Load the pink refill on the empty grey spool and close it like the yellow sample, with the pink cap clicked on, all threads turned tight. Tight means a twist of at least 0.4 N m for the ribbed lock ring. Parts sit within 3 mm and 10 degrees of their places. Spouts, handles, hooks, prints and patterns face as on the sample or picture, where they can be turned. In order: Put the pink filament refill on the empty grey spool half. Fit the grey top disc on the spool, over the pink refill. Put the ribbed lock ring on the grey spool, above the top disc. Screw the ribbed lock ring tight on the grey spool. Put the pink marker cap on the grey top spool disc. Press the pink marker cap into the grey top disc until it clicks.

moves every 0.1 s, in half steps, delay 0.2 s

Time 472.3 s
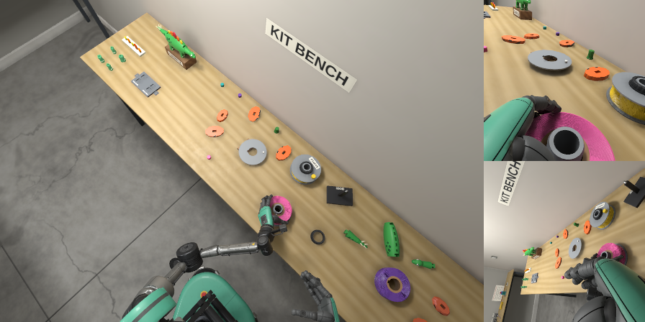C568 R545705232413496549543543580096t515488623i521606624m504606625r487607622l472604602e566760131 L542792310561570537551502414096t516525617i521387620m504386621r488388620l472392600e445785257

Lt498495502i499504502m500503501r500503501
L499498498t499500500i500499500m500499500r500499500
Lt499501499i500499499m500499499r500499499l500499499
Lt497502498i500499499m500499498r500499499l500498498
Lt499503498i500499499m500498498r500498498l500496497
L499494498t499504496i500495496m500495496r500494495l500491493
L499486498t497508492i500490492m500489492r500491492l499487488
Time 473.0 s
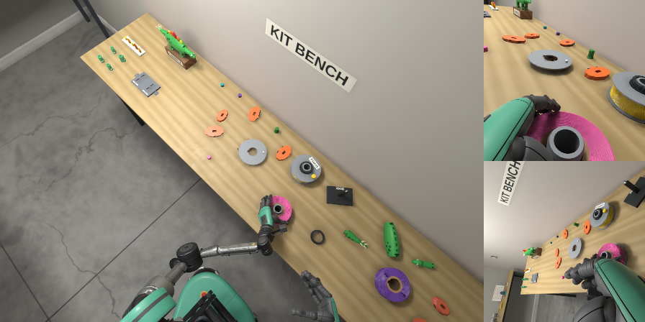C568 R545705232413496549543543580096t515488623i521606624m504606625r487607622l472604602e566760131 L542792310561570537551501414096t516527615i521383618m504384619r487386618l472393601e445785257

L497474499t499506493i500491492m500491493r500488490l499490491
L491462495t500502497
L485456491l499496495
L485460491r500499499l499497496
L489472494t500499501
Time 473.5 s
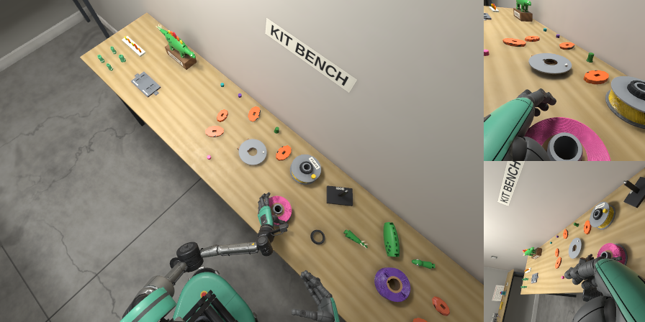C568 R545705232413496549543543580096t515488623i521606624m504606625r487607622l472604602e566760131 L541786309561570537551501414096t515535608i521374610m504373611r487372607l471380589e445784258

L495486498
hold
L500498500
hold
B500501500
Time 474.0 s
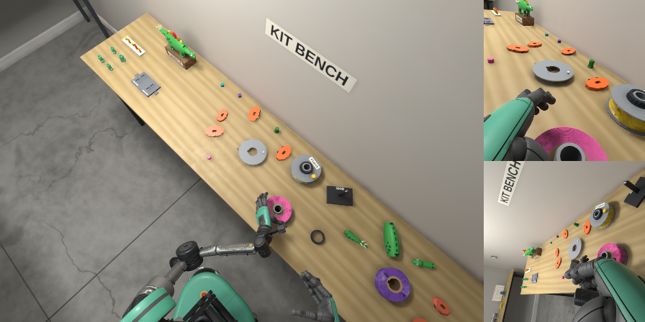C568 R545705232413496549543543580096t515488623i521606624m504606625r487607622l472604602e566760131 L539781308561570537551501414096t515534609i521373609m504373611r487372607l471380589e445784259

B503505500
B509513500
B515523501
L500506509500500500500 B521533501
B526541501
B530548501
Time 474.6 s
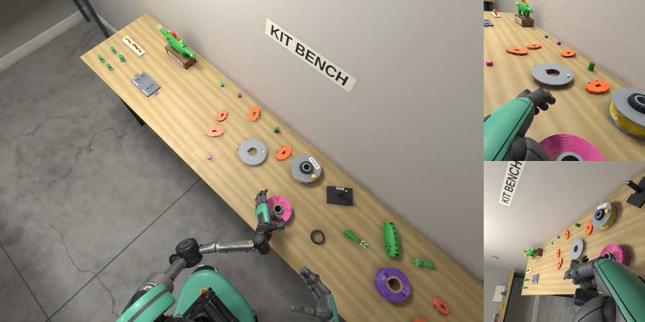C568 R543705239413496549543542580096t515488623i521606624m504606625r487607622l472604602e564760142 L537781315561570537551502414096t515534609i521373609m504373611r487372607l471380589e443784269

B533552501
B535555501
B536557502
L500500500 B536558502
B536556501
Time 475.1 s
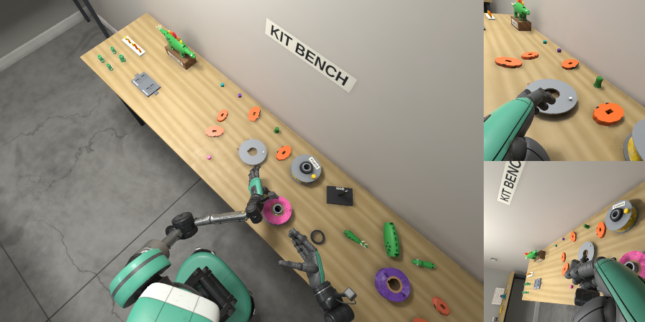C568 R536705271412496548542543580096t515488623i521606624m504606625r487607622l472604602e557760174 L529781347561570538551502414096t515534609i521373609m504373611r487372607l471380589e435784300

B534552501
B530546501
B525540501
B520532501
B515523501
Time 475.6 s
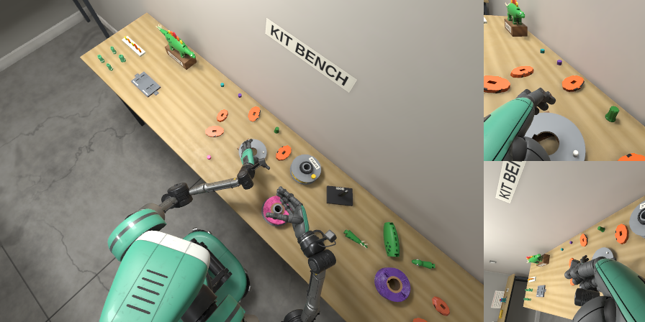C568 R528705304412496548542543580096t515488623i521606624m504606625r487607622l472604602e550760205 L521782380560570538552502414096t515534609i521373609m504373611r487372607l471380589e428784331

B509513501
hold
hold
hold
hold
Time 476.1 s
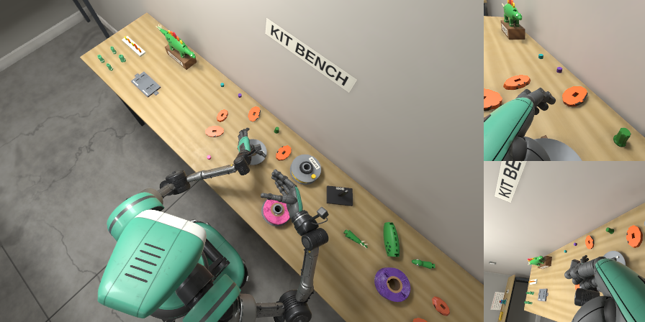C568 R526705314412496547542543580096t515488623i521606624m504606625r487607622l472604602e548760213 L519782390560570538552502414096t515534609i521373609m504373611r487372607l471380589e426784338

hold
hold
hold
hold
hold
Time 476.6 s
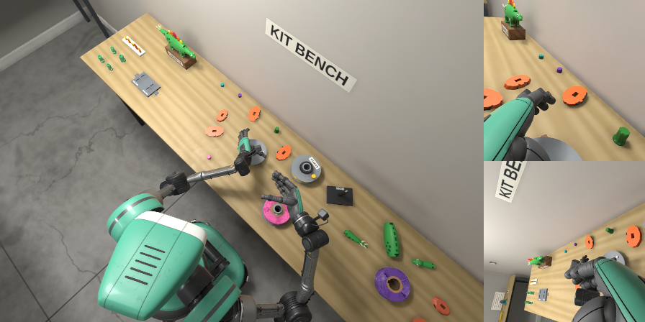C568 R526705314412496548542543580096t515488623i521606624m504606625r487607622l472604602e548760213 L519782389560570538552502415096t515534609i521373609m504373611r487372607l471380589e426784338

hold
hold
R498498501501500502500
R497492503500500509500
R494486507500500520500
R492478512501498532500e498504505
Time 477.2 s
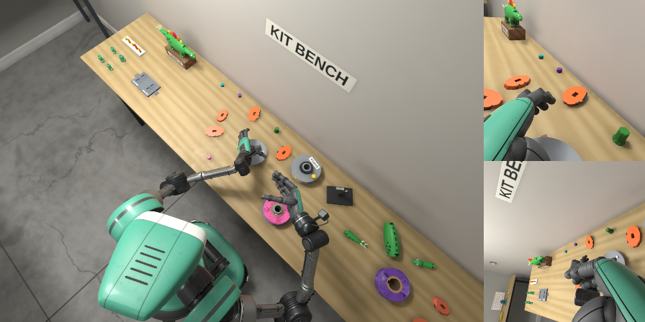C568 R526705313412495548541543580096t515488623i521606624m504606625r487607622l472604602e548760213 L519781389560570538552502414096t515534609i521373609m504373611r487372607l471380589e426784338

R491470515502496545500e498504505
R493462518499496557500e498506510
R497458523498494569500e496512515
R502452525496492580500e495512518
R512452527493488593500e493514518
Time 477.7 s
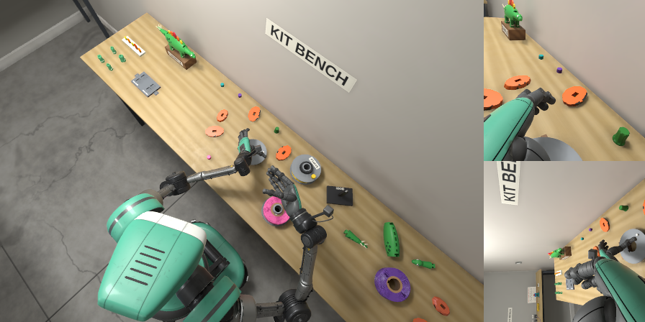C568 R524696317419462545519555581096t515488623i521606624m504606625r487607622l472604602e548762216 L519782389560570538552502415096t515534609i521373609m504373611r487372607l471380589e426784338

R522454530489484603500e492516521
R535464535486480613500e491516524
R546476541483476621500e491518524
R555492546480470627500e489518525
R560510552480466633500e487518525
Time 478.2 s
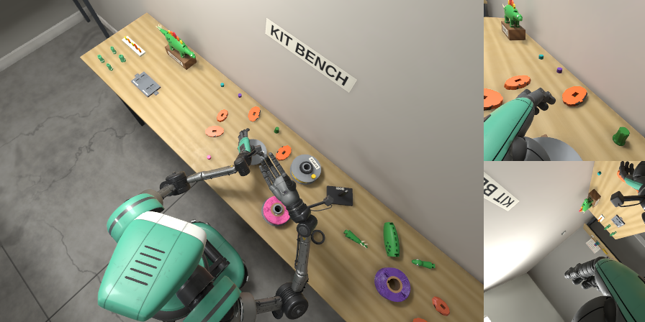C568 R532683325474414543455551574096t515488623i521606624m504606625r487607622l472604602e546766222 L519781389560570538552502415096t515534609i521373609m504373611r487372607l471380589e426784338

R563532558480464638500
R560558566480462642500
R550580570481462644500
R538600571482464643500e482520528
R524618568484468643500e483518525
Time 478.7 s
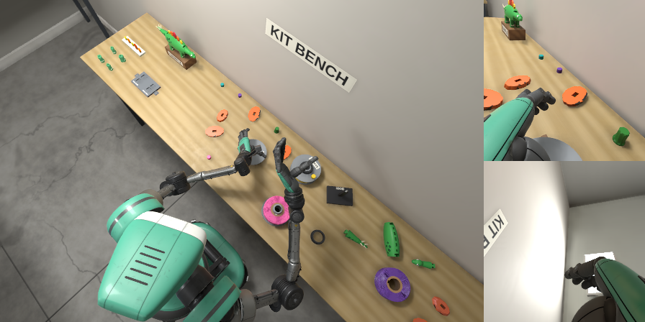C568 R551691341554446564416471546096t515488623i521606624m504606625r487607622l472604602e542770229 L519781389560570538552502415096t515534609i521373609m504373611r487372607l471380589e426784338

R506628563484474643500e483516525
R489636555484480638500e483516525
R475638548484488632500e483514525
R467638543481498624500e480512529
R457634536478506614500e478510534
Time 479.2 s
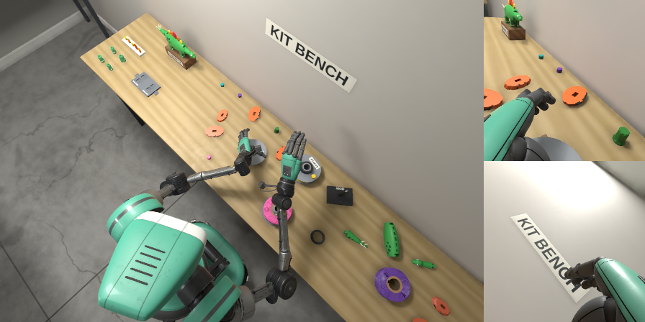C568 R553728359547534581494409541096t515488623i521606624m504606625r487607622l472604602e537774236 L519782389560570538552502415096t515534609i521373609m504373611r487372607l471380589e426784338

R452628525476514605500e478508534
R448616516472518591500e478506534
R447598508473518577500e480504533
R446584502474518564500e482504528
R451572498475516553500e485502524
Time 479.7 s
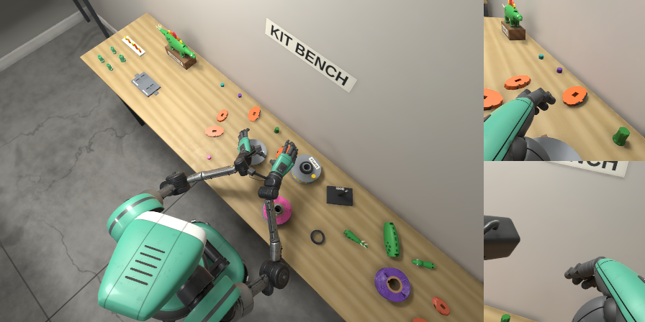C568 R540763366499573568571453552096t515488623i521606624m504606625r487607622l472604602e531777244 L519781389560570538552502415096t515534609i521373609m504373611r487372607l471380589e426784338

R456556495479514542500e485500520
R464542494483512531500e489500516
R473528492487508521500e492500512
R485516496492506512500e497500508
R495506498495502504500e498498505
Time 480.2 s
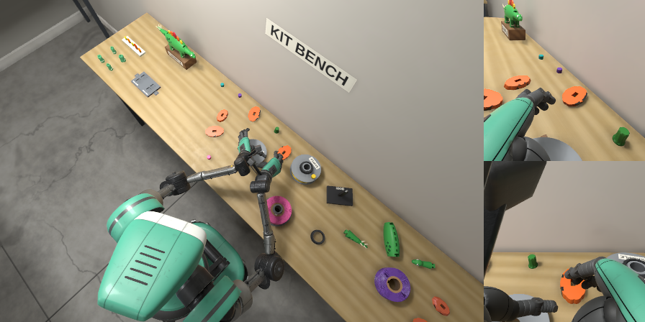C568 R527779365475579556589496546096t515488623i521606624m504606625r487607622l472604602e528778249 L519781389560570538552502415096t515534609i521373609m504373611r487372607l471380589e426784338

hold
hold
hold
R500498500
hold
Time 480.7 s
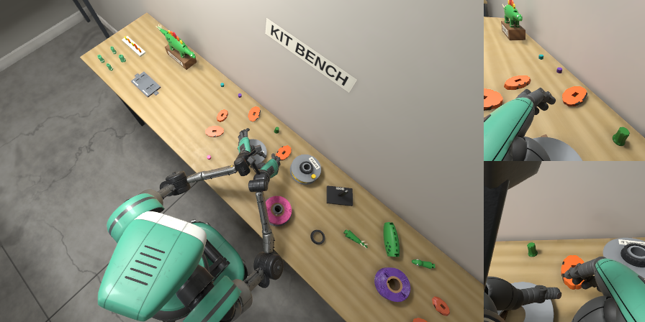C568 R526781364473580554589500545096t515488623i521606624m504606625r487607622l472604602e527777249 L519781389560570538552502414096t515534609i521373609m504373611r487372607l471380589e426784338

R500496500
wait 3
Li499501501m500501500
Lt501496504i498505505m500515505r500507504l499498498
Lt501489509i496512510m500553501r500539509l500515511
Lt499483512i495517512m501574478r501577488l505555514
Lt499483510i496516509m502561462r502574459l508577489
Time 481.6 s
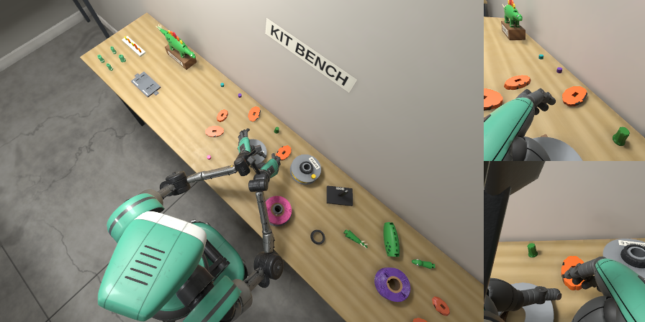C568 R526780365473580554589500545096t515488623i521606624m504606625r487607622l472604602e527777249 L519781389560570538552502414096t515531611i520376612m504383614r487377610l471380589e426784338

Lt501489506r503543456l507559458
Lt501495502m501508485
Lm500502493r501501493l501504482
Lr500500498l500500498
Lr500500498l500500498
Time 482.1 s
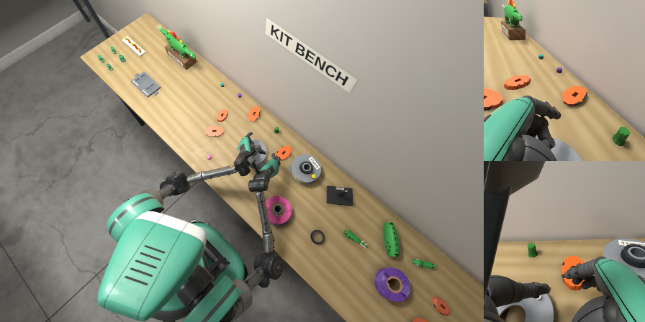C568 R526780365473580554589500545096t515488623i521606624m504606625r487607622l472604602e527777249 L519781389560570538552502414073t515513623i515394623m506456578r490460571l479461563e426784338

Lr500500498
Lr500500498
Lr500500498l500500499
Ri499500500m500490500r500497501 Lr500500498
Ri497500500m500466493r500476499l501488505
Ri495500500m501445471r501442481l504457504
Ri495500500m502452457r502441455l507438480
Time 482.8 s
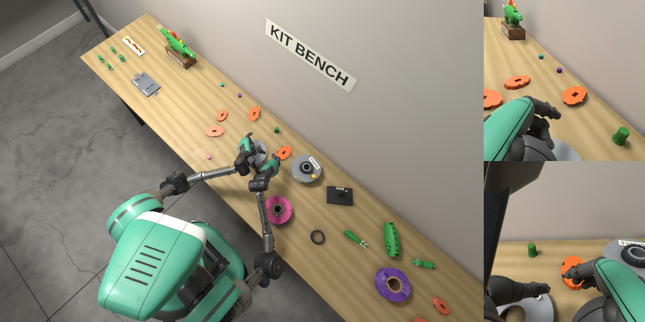C568 R526780365473580554589500545096t515488623i520606624m504599625r487604622l472604602e527777249 L519781389560570538552502414072t515513623i515394623m506456575r490460567l478461560e426784338

Rm502475462r502464451l505451456
Rm501493481r501490469l503480458
Rm500498493l500499477
Rm500500495r501500498l501500495
Rm500500496r501500498l501500498
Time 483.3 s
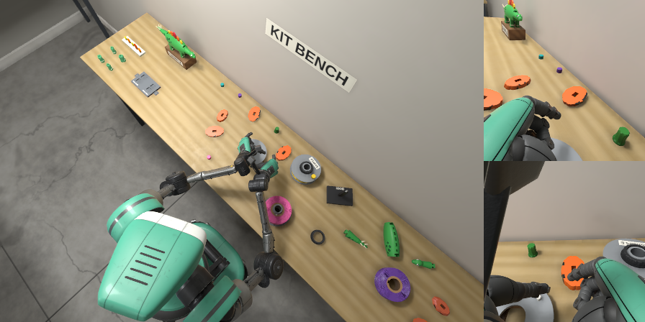C568 R526780364473580554589500545072t515488623i515605624m506544579r489539571l478538565e527777249 L519781389560570538552502414072t515513623i515394623m506456575r490460566l478461560e426784338

Rl501500498
Rr500500498
Rt500504501i500490502r500501497 L498500501500502500500t500496501i500511502
Rt500510502i500484502 L495498504500510500500t500490501i500517502
R500504500t500511501i500484501 L492498508498520501500t500489501i500516501
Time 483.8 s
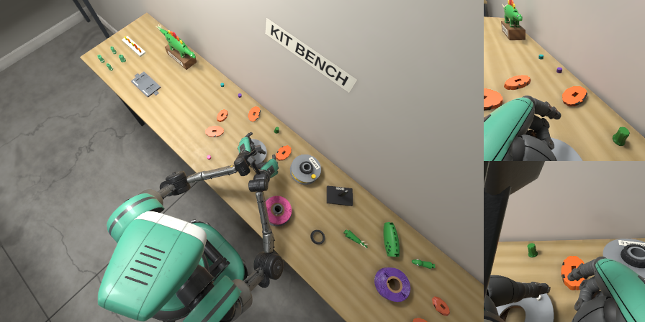C568 R526780364473580554589500545070t515489623i515603624m506544575r490540568l479539560e527777249 L519782389560570538551502414070t515512623i515397624m506456575r490460566l478461560e425784338

R498514501t500513500i500489500 L488500512497528503500t500487500i500513500
R497524499t500510500i500489500 L487500515499534503500t500487500i500512500
R499532498t500511500i500488500 L486498517499538503500t500487500i500512500
R500536500t500512500i500490500 L486498517499540503500t500487500i500505500
R500536500t500510500i500495500 L485500515499538503500t500489500i500504500
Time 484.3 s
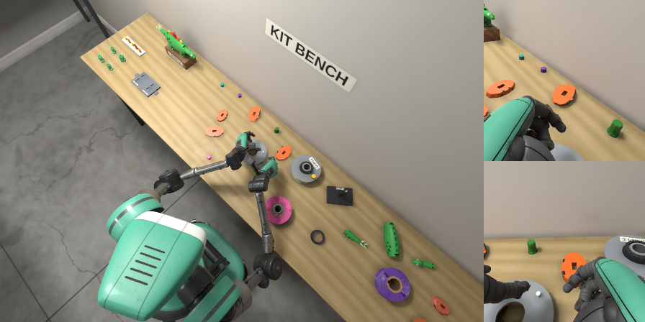C568 R526785364473580554589500545040t515507625i515580626m506544575r490540567l479539560e527779248 L516781392566572520528502404038t516492624i515421625m506456575r490460566l478461560e415784342

R499532498t500500499i500497500 L487500515499538503500t500494500i500508499m500500499r500500499l501500499e451484524
R499526498t500510498i501486497m500500498r500500498l500501498 L488500516499538503500t500502500i500501500e455478526
R500518500t500502500i500499500m501500500r500500499l500501500 L487498519499538503500t500499500i499500500
R500510500t500504500m500500501 L488498516499538503500t500488498i501511498m500500499r500500499l500500499
Ri499507501m500500501r500500501l500500501 L488498516500538504500t500499500i499500500m500500501r500500501l500500501
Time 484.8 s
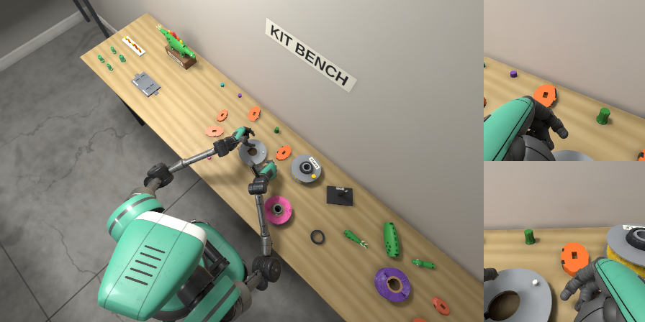C568 R526793365473580554589500545021t515519624i516567624m506543573r490540565l479539559e525782246 L513782395567574496493501400027t515484624i515426625m506456574r490460566l479461559e403780348

L488498516500538504500t500501500i500497500r500500501l500500501
L488500516499538503500i499494501
L489500516501538502500
L489498516501538502500
L489498516502540504500
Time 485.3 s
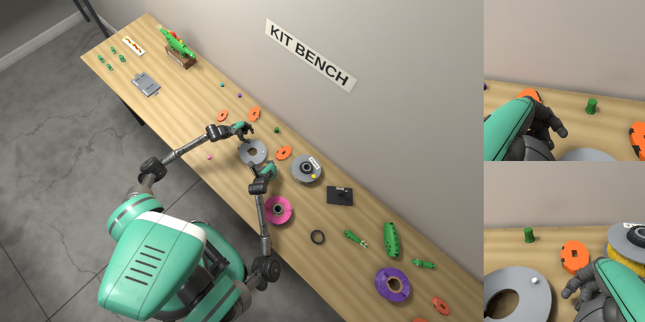C568 R526793364473580554589500545025t515519624i515574625m506543574r490540566l479539560e525782246 L510782398560576474459501409024t515481624i515426625m506456575r490460566l479461560e398774353

L489502516502540504500
L490508513502538504500
L490514513501538502500
L491522515503538501500
L489528516503538503500
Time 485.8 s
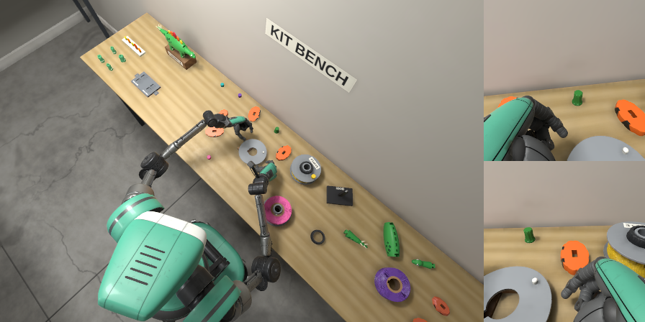C568 R526793364473580554589500545025t515519624i515574625m506543574r490540566l479539560e525782246 L507783402545578456430500428024t515481624i515426625m506456575r490460566l479461560e403769356

L490532513503536503500
L492530512503532503500
L495522509503524501500
L495512504503516501500
L496506502
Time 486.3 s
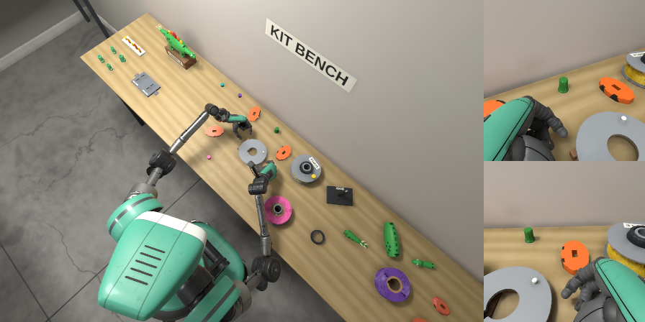C568 R526793365473580554589500545025t515519624i515574625m506543574r490540566l479539560e525782246 L504791405529579447412500452024t515481624i515426625m506456575r490460566l479461560e413764358

hold
hold
R490508502503500501500 L503512492
R483516505 L506524484
R483516510500500500500 L507524482
